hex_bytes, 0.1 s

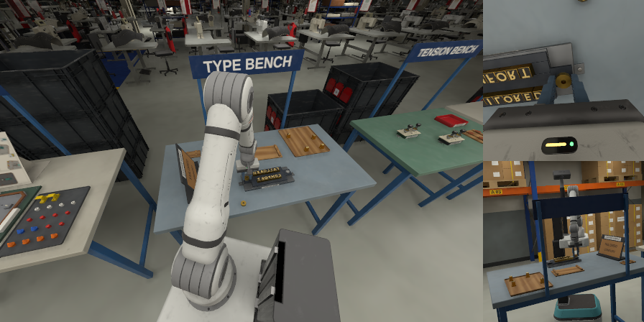R 29 694 551, 0 100 0, -99 0 -17, 27. Base. Head -77 46. Camera 747, 0 72 70, 100 0 0

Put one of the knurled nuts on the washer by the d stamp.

800800800800800800A9E800800800800800
